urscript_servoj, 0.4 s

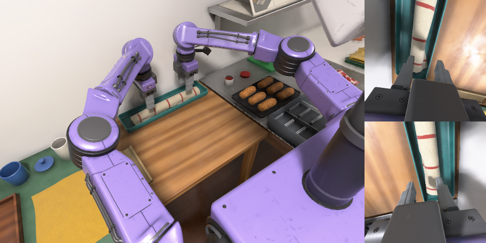R joints 106 15 79 57 -43 -107 -18, 642 -96 900, 11 1 -99, 99 5 11, 42. L joints 110 13 73 58 -39 -104 -12, 633 80 900, 11 1 -99, -99 -5 -11, 43. Torso joints 589. Base. Camera 21 253 1399, 63 -32 -71, -52 -85 -7
servoj([1.8587, 0.2621, 1.3773, 0.9864, -0.7453, -1.8658, -0.3220]) # right
rq_move(142) # right
servoj([1.9160, 0.2276, 1.2798, 1.0135, -0.6860, -1.8137, -0.2112]) # left
rq_move(140) # left
set_torso([0.589])
set_base([0.000, 0.000, 0.0000])

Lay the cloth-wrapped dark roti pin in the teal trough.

servoj([2.0040, 0.5633, 1.3599, 1.4767, -0.6776, -1.8962, -0.1279]) # right
servoj([2.0827, 0.5041, 1.2670, 1.5026, -0.6400, -1.8231, -0.0161]) # left
set_base([0.000, 0.000, 0.0001])
